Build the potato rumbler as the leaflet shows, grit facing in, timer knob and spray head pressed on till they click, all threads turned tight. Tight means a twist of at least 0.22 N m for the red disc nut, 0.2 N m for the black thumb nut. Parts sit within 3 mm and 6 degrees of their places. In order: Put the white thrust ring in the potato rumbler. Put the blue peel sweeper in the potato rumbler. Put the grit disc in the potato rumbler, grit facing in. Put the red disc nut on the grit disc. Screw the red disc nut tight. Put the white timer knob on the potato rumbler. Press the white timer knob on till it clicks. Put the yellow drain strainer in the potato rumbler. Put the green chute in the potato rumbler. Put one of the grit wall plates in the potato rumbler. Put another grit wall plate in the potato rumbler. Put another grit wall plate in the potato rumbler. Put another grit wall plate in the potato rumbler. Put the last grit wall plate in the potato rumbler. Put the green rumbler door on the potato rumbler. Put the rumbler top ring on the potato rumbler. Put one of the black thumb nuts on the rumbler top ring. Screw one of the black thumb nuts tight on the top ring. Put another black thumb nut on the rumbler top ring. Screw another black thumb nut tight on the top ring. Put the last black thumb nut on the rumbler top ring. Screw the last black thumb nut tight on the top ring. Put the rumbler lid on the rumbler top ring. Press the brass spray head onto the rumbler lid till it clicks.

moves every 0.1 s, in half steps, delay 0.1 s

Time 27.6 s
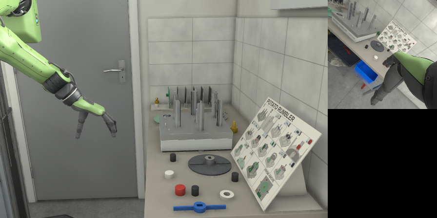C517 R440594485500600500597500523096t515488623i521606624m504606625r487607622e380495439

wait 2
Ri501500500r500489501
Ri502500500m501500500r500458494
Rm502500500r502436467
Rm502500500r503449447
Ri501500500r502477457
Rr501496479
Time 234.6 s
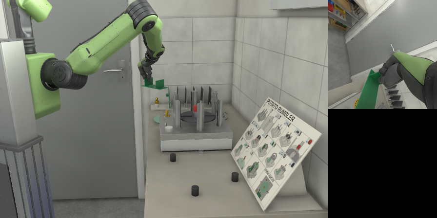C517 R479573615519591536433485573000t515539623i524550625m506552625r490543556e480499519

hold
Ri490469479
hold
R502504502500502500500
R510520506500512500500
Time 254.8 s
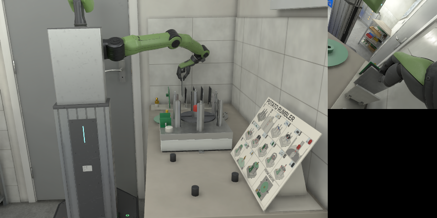C517 R529599737485598511401485498000t515541623i523553625m506554625r489543556e511531691

R498484500e500486500
R498470500e500472500
R498458498e500460500
R498450498e500454500
R500440498e500452502
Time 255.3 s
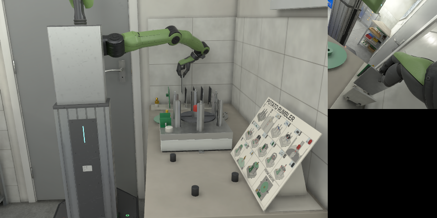C517 R528591737485598511401485498000t515541623i523553625m506554625r489543556e511523691

R498442500e500452502
R498450500e500454500
R498452498e500454500
R498452498e500454500
R498450498e500454500
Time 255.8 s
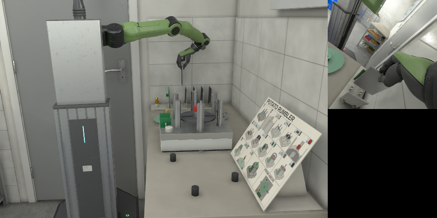C517 R529577737484598511401484498000t515541623i523553625m506554625r489543556e511510691

R498450498e500454500
R498450498e500454500
R498452500e500454500
R498452500e500454500
R498452498t509549463i493471482m497473480e500454500
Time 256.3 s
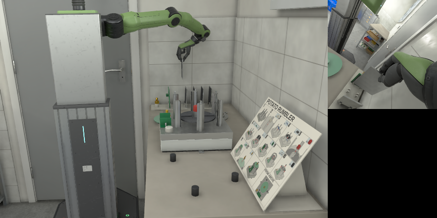C517 R529565737484598511401485498000t515541623i523553625m506554625r489543556e511498691

R498458498e500456500
R498470498e500462500
R498484500e500478500
R500494500
hold
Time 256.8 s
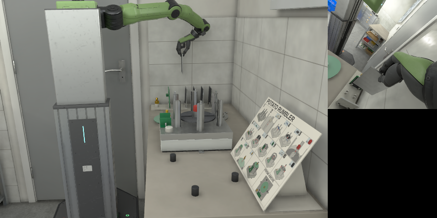C517 R528559737485598511401485498000t515541623i523553625m506553625r489543556e511490691

hold
hold
hold
B498500499
B493500498
B485500496
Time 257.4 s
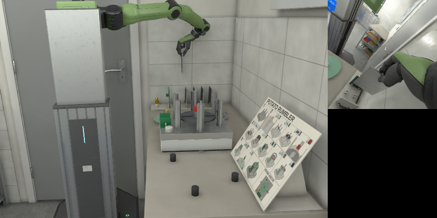C517 R529559736485598511401485498000t515541623i523553625m506553625r489543556e511490691

B476500495
B468500496
B461500496
B454500493
B448499490
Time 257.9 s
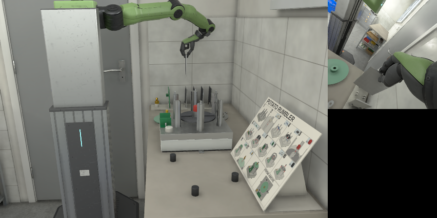C517 R534559715485598512401485503000t515541623i523553625m506553625r489543556e515490666

B442499488
B437500484
B433500480
B430500480
B428500479
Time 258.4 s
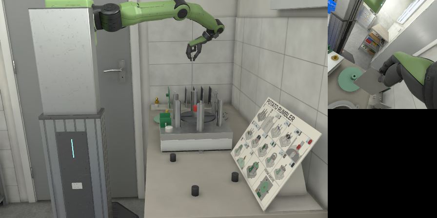C517 R541559678486598513401485508000t515541623i523553625m506553625r489543556e518490635

R498496500 B426500476
B426500475
B427501475
Rt508548464 B428501474
B430501476
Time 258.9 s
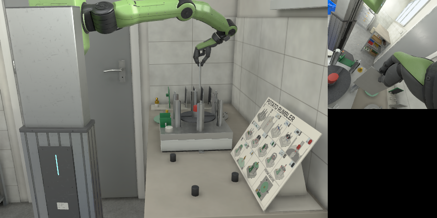C517 R546558628487598514402485516000t515541623i523553625m506553625r489543556e520490586

B433501478
B438501479
B443500481
R498500504 B449500483
B455500484
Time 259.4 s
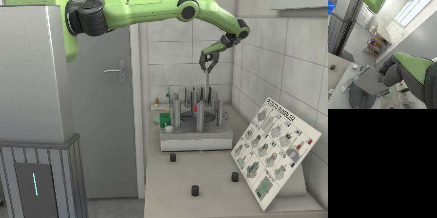C517 R548558582488598515404485523000t515541623i523553625m506553625r489543556e519490543

B462500485
B469500489
B477500492
B485500495
hold
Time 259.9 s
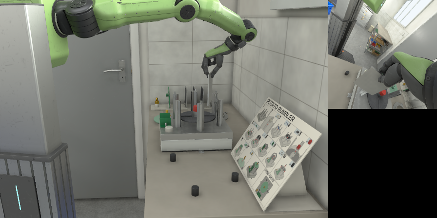C517 R547558555489598516405485528000t515541623i523553625m506553625r489543556e517490517

hold
hold
hold
hold
hold
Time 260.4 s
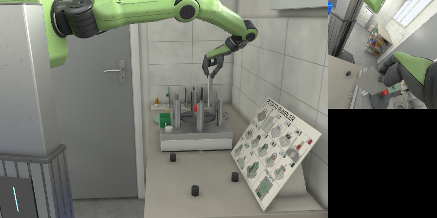C517 R547559555489598515405485528000t515541623i523553625m506553625r489543556e517490517

R504492522500510496500
R509486550498524492500
R513476578500540490500
R515474592502552490500
R511482584504556496500
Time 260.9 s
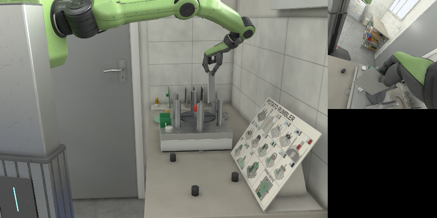C517 R550555566497599516412490547000t515541623i523553625m506553625r489543556e516486517

R505500566506556502500
R505518544506550506500
R504526524506540508500
R504524510506528506500
R502518504504520504500
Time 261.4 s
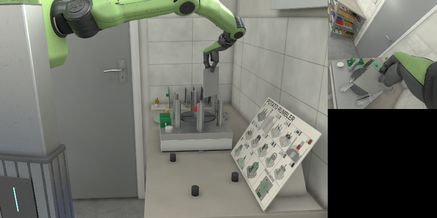C517 R551558579502598520440485579000t515541623i523553625m506553625r489543556e517486511

R502508502
hold
hold
hold
R498498500
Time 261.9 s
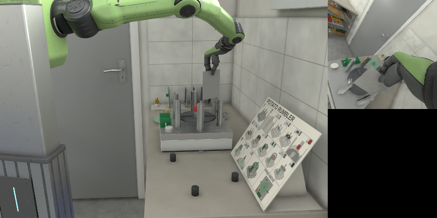C517 R552560580502598520445484582000t515541623i523553625m506553625r489543556e517487510

Rt509548465i493470481m497472480
R500498502500502500500
hold
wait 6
R500500498
R500500498500498498500
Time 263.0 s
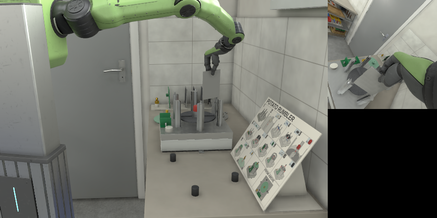C517 R552560580502598521446484583000t515540623i523553625m506553625r489543556e517487510

hold
hold
hold
R498506500e500510498
R498520500e500524498
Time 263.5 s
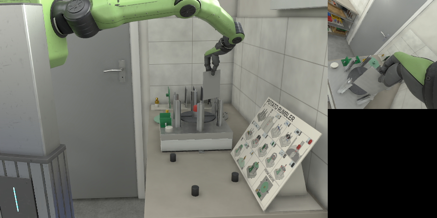C517 R552560580503598521445484582000t515540623i523553625m506553625r489543556e517488510

R500528500e500532498
R502522500e500526500
R500508500
R498500500
hold
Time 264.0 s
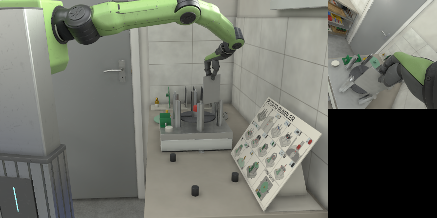C517 R552565580503598521445484582000t515540623i523553625m506553625r489543556e517492510

hold
hold
R500500500
R498508500e500512498
R498522500e500526500
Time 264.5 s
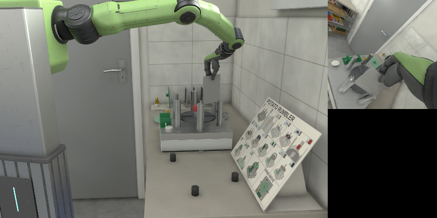C517 R552566580503598521445484582000t515540623i523553625m506553625r489543556e517493510

R500536500e500540498
R502548500e500546498
R500554500e500550498
R500552500e500548498
R500548502e500546498
